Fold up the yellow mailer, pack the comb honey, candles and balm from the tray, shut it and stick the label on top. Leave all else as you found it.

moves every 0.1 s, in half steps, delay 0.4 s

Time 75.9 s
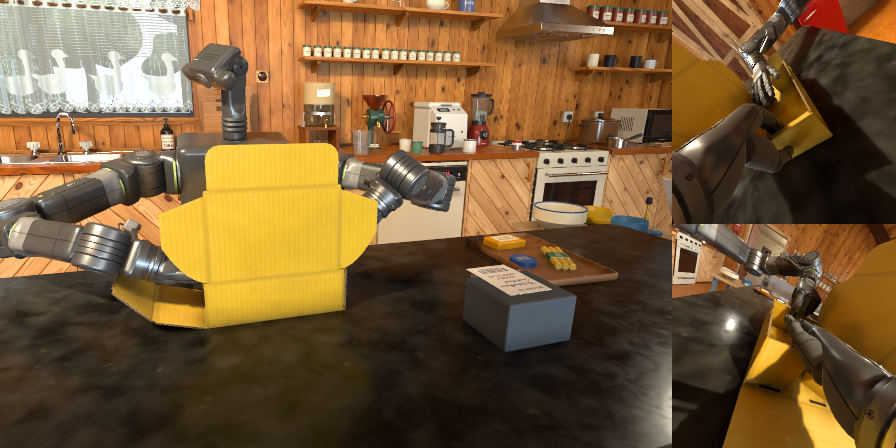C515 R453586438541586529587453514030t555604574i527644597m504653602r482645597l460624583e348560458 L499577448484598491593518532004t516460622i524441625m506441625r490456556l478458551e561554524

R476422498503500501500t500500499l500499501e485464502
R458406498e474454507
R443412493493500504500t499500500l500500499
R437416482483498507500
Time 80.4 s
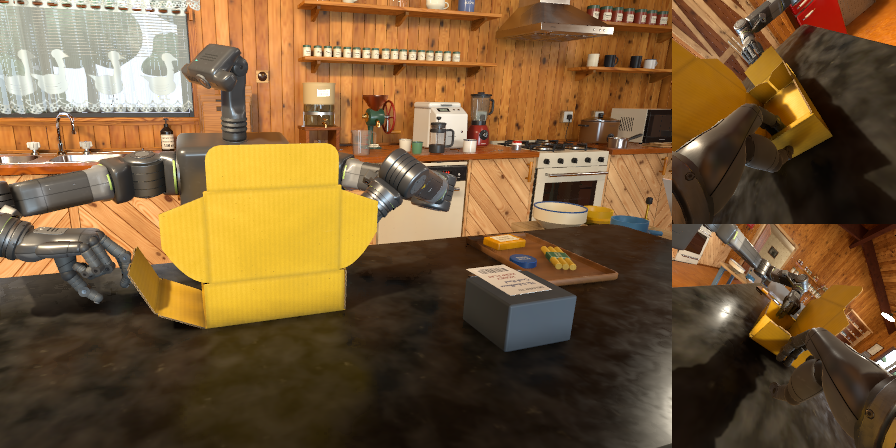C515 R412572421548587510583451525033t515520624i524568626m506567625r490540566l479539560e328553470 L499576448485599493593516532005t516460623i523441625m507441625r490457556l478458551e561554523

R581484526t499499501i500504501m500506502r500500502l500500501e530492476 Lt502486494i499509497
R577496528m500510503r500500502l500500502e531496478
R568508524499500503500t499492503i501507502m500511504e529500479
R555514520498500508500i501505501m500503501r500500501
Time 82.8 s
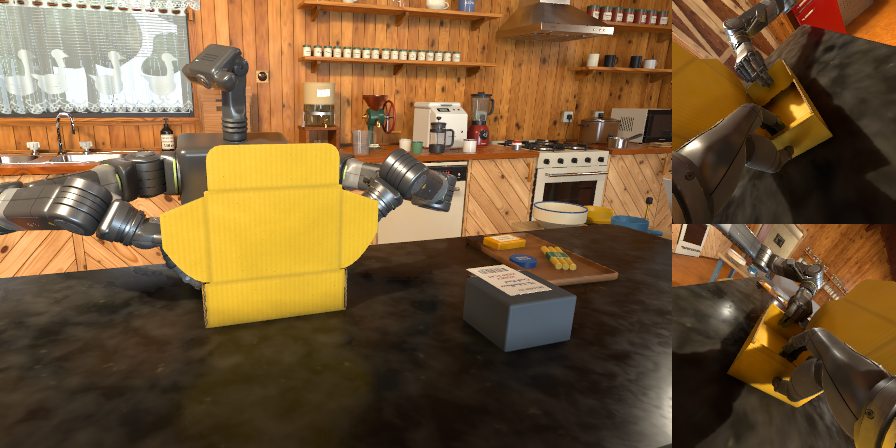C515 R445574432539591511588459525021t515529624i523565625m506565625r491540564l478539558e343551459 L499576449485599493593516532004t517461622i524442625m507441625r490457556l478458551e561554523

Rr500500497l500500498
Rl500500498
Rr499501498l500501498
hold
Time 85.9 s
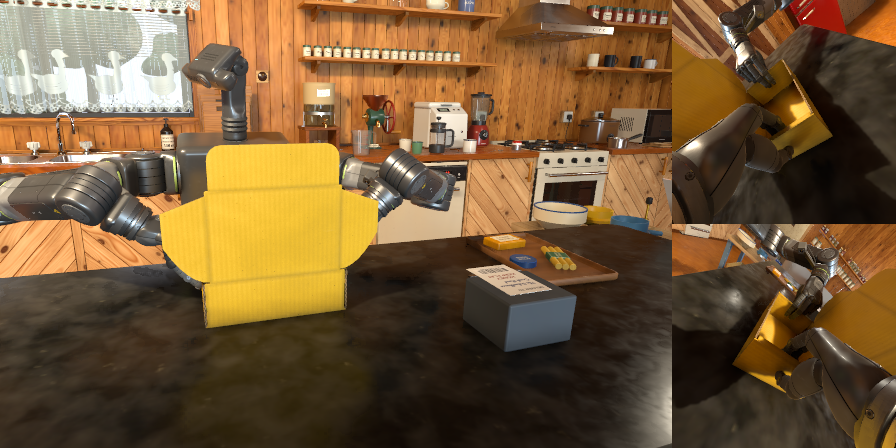C515 R444576431527596506592472527007t515538621i523560624m506560624r490544556l478542551e345547458 L499576449485599494593516532004t517461622i524442625m507441625r490457556l478458551e560553523

hold
R501522502503500505500
hold
hold
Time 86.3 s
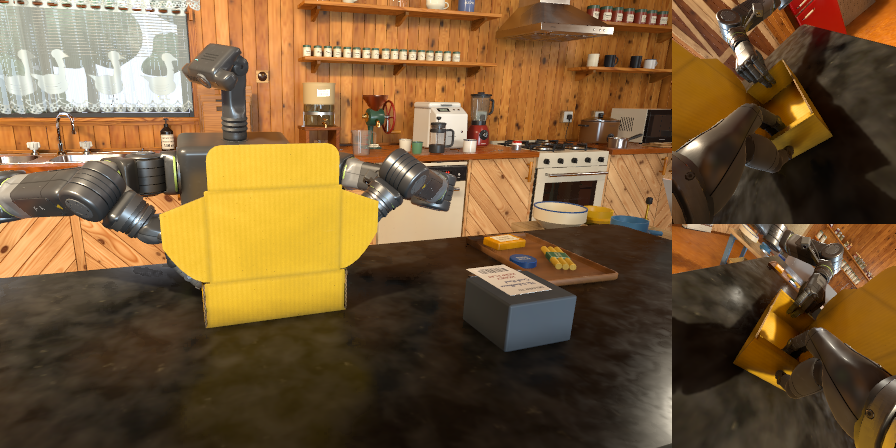C515 R444576431523597504594477527005t515539621i524558624m506559624r490543556l478542551e345545458 L499576449485599494593516532004t517461622i524442625m506441625r490457556l478458551e560553523

hold
R501526502t504524488i497489495m499488494
R501530502504500500500t503519492i497491497m500490496
R501532502t503516494i498493498m500492497
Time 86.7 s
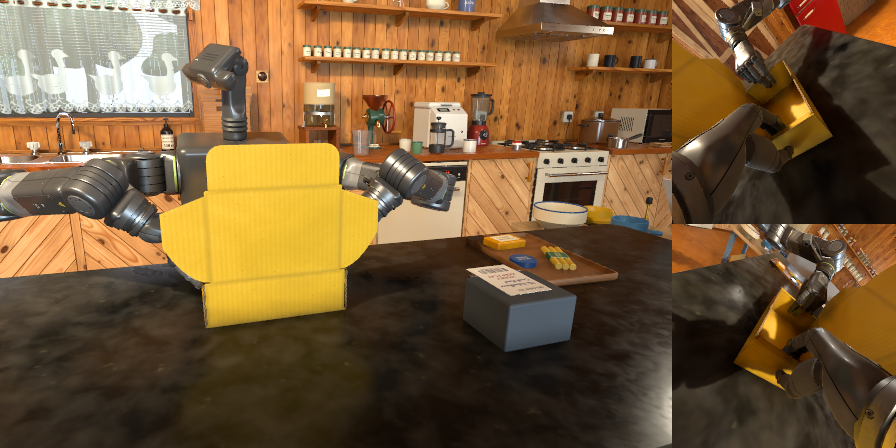C515 R444576431521598504594478527004t515539621i524558624m506559624r490543556l478542551e346545457 L499576449485599494593516532004t517461622i524442625m506441625r490457556l478458551e560553523

R501536502504500503500t502513495i499494498m500493497
R502540503504500507500t502511496i499495498m499494497
R501542502t502510497m499495498
R501542502505500509500t502509497i500496498
R501544502505500509500i500497499
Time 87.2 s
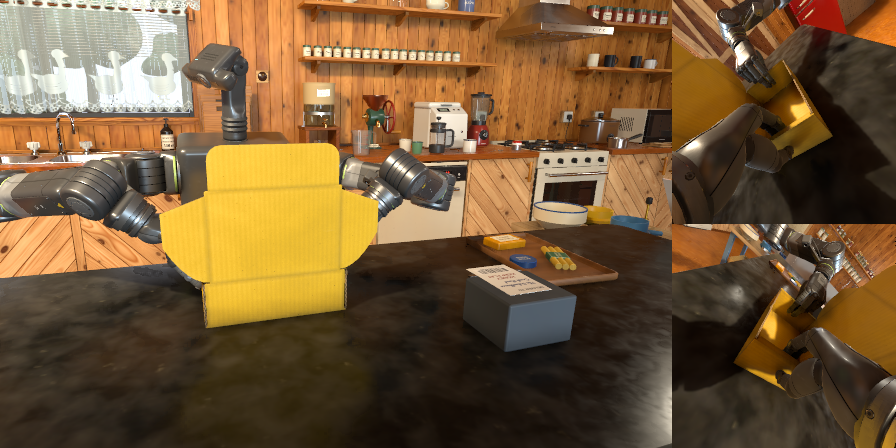C515 R444576431523597504594477527004t515539621i523558624m506559624r490544556l478542551e345545458 L499576449485599494593516532004t516461622i524442625m506441625r490457556l478458551e560553523

R501542502505500509500t502509497m500496498
R501542502505500509500
hold
hold
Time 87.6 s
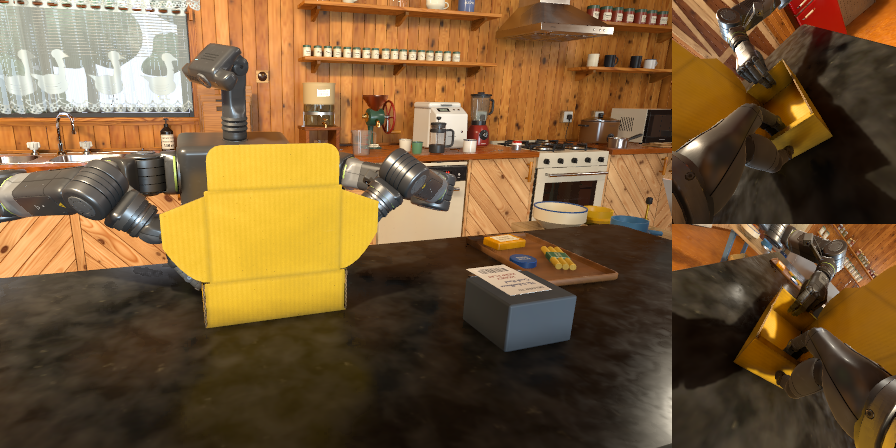C515 R444576431521598503594479527005t515538622i523558624m506558624r490544556l478542551e346545457 L499576449485599494593516532004t516461622i524442625m506441625r490457556l478458551e560553523

Rt501508498
Rm500497499
hold
Ri500498499
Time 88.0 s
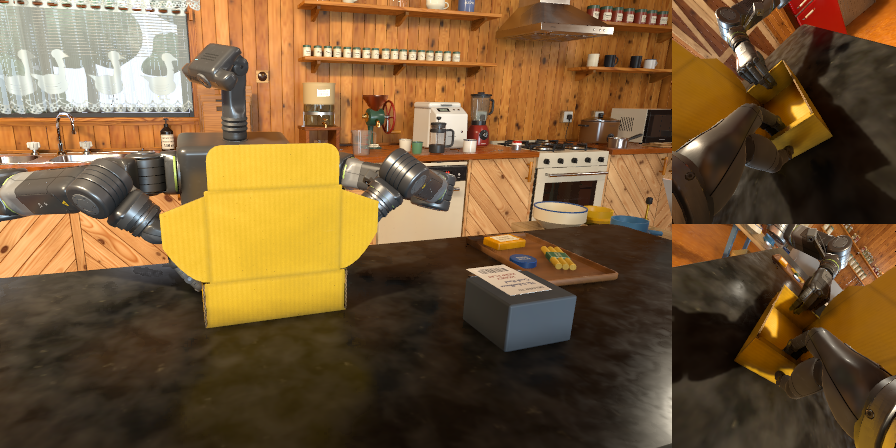C515 R444577431519598501594481527005t515538622i523558624m506558623r490544556l478542550e346544457 L499576449485599494593516532004t516461622i524442625m506441625r490457556l478458551e560553523

hold
R499530503t501505499i500499500m500498500 L502512499503500498500t502492498i499505499m500504499
R502514503t500500499i499500500m500499500 L503508501t500499500i500501500m500501500
R504502503509500504500t500499500i500501500m500501500 L501502502503498498500t500501500i500499500m500499500
R504492503t500498500i500502500m500502500e507490496 L501494502503498498500t500502500i500498500m500498500
R504482503504500503500 L501484502
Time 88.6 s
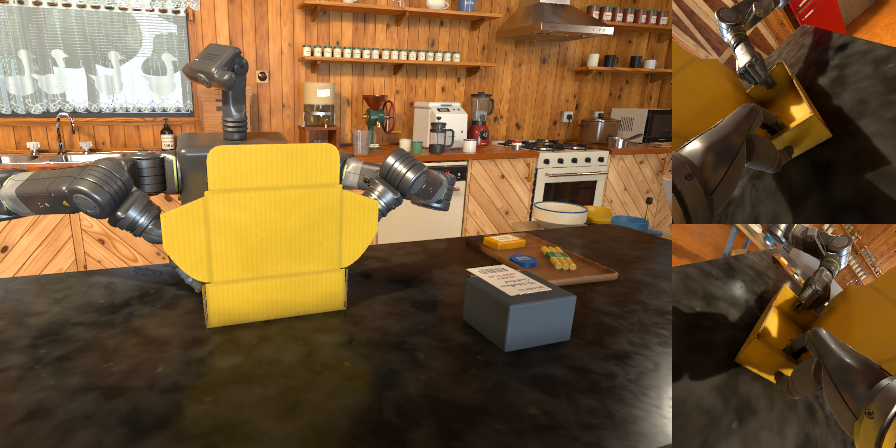C515 R444577431519598501594481527006t515537622i523557624m506558623r490544555l478542550e346544457 L499576449485599494593516532004t516461622i524442625m506441625r490457556l478458551e561553523

R503474505r500501500 L501474502503500496500
R501464506498500505500 L497460504502500495500
R498456505498500508500 L497454504502500492500
R498448501499500510500 L499448503502500492500e490462483
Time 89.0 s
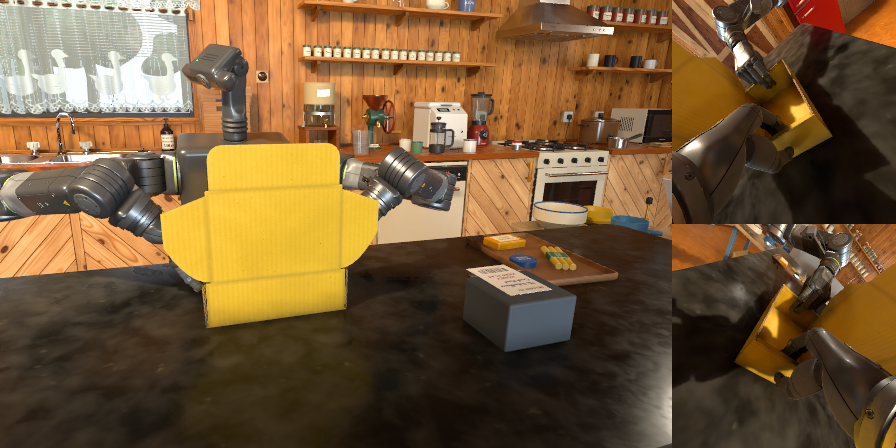C515 R445576431518598504595482527010t515535623i523559624m506559624r490543556l478542550e347544457 L499576449487599495593514533009t516463623i524440625m506439625r490457556l478458551e561553523

R497442499499500510500 L503442501504500491500
R482446505498508508500t500499500i500502500m500502500r500498503l500499501 L513446515503492494500
R455458518498522501500t500497501i500503501m500503501r500496504l501498505e449476528 L527458540499478498500t499503501i500499500m500499500r500502504l500501501
R430470530498536497500t500496501i501503501m500503501r500498504l501499504 L538470564495466503500t499504501r500501503l501502505
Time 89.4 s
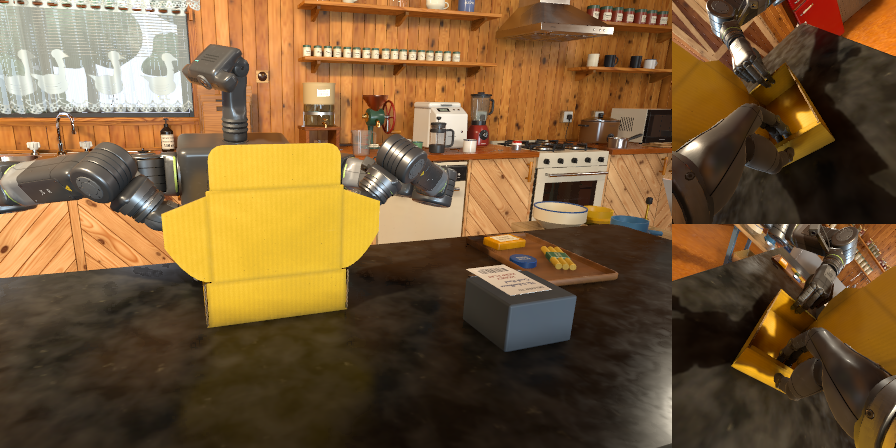C515 R445570432514599504595485527011t515534623i523560624m506560624r490544556l478542550e349540456 L499570449490599496594511533010t516464623i524439626m506439625r490457556l478458551e560549521

R421474535500540496500t500496502i501503501m500503501r500497504l501499506 L543474572494460506500t499504501r500502506l500501504
R423472534500540496500r500498503 L543474572497458506500t499503501r500500504l500501503
R424476531502540495500r500499503l500499504 L546476570497458506500i499499500r500500504l501502503
R424476531502540495500l500500502 L544476570497460506500r500500502l501501503e525494605
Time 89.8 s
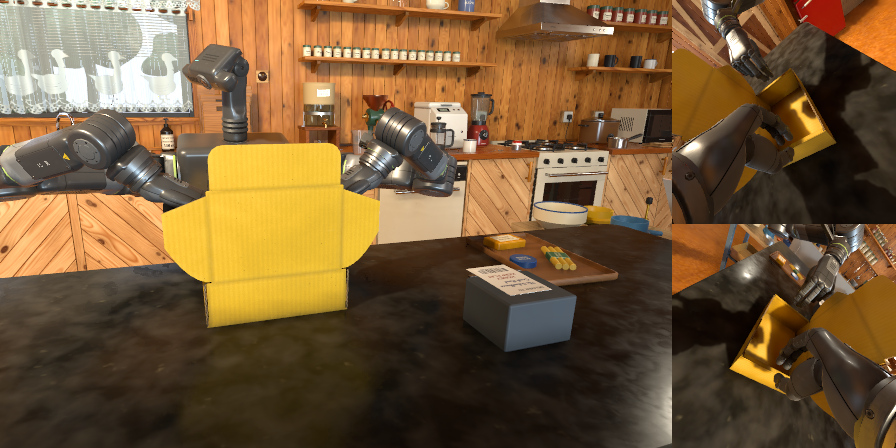C515 R439560433511599502598489518015t515532623i523562625m506562625r490541559l478540554e342533461 L503560453494600497591507541012t516465623i524439626m506438625r490458558l478459552e563543527

R422474532500540496500r500500502 L544476570495460507500r500500502e518492609
R424474531500540496500r500500502 L544474570496460505500
R428476531500538496500r500501501 L542478566496462505500r500501501l500500501
R446482521501528497500r500501501 L530482550497472504500r500501501l500500501
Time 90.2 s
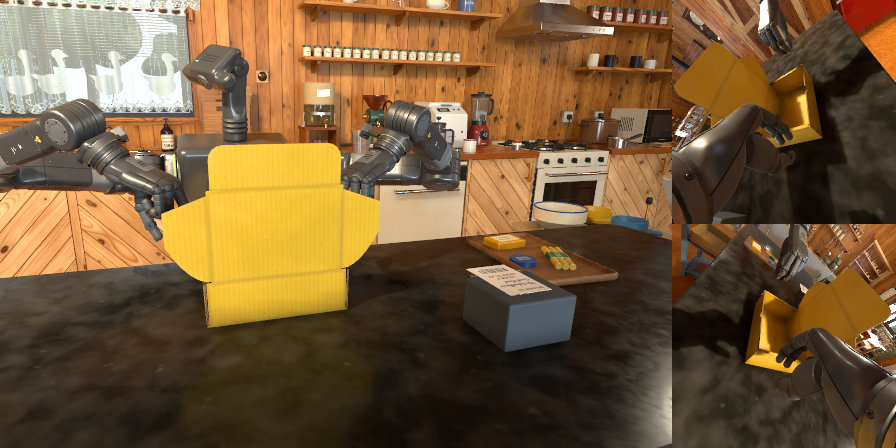C515 R425555439514599498599486491021t515529625i524564625m506565625r490539563l479539559e325534473 L511555467492599491576512564016t515469625i524438626m506438625r490459563l479462557e570543548

R472492511502516499500 L516490525l500500501
hold
hold
hold
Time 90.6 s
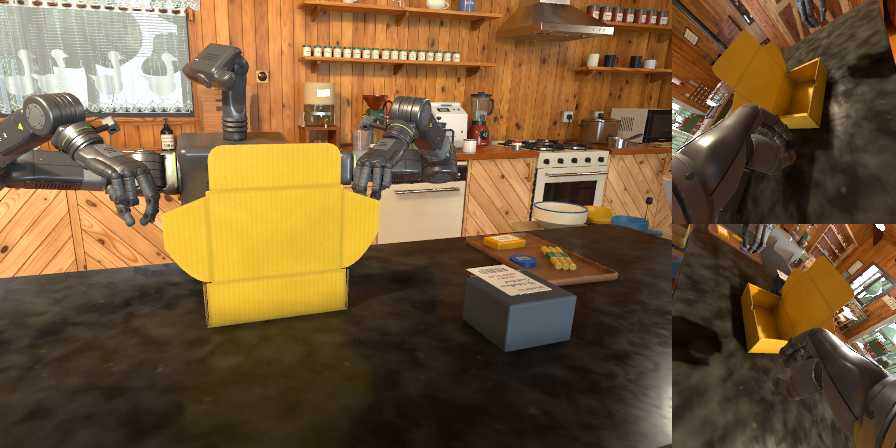C515 R410550445516598494592482466021t515529625i524564625m506565625r490540565l479539559e314536487 L519550479491599486556517581017t515469625i523437626m506438625r490459565l478461559e571542567

hold
R499498503 L499500503
R497496502
hold
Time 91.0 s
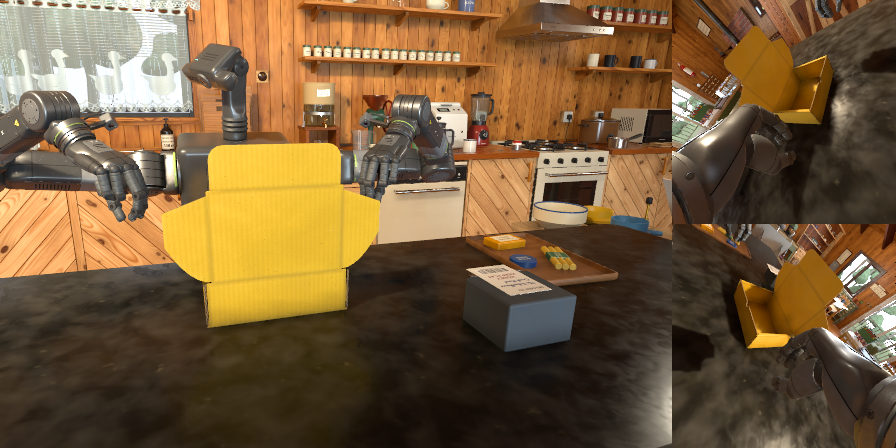C515 R408550446516598494591482462021t515529625i524564625m506565625r490540566l479539559e314537488 L520550481491598485553517583017t515469625i523437626m506438625r490460566l478461559e571542568

hold
hold
B499501500
B493507500
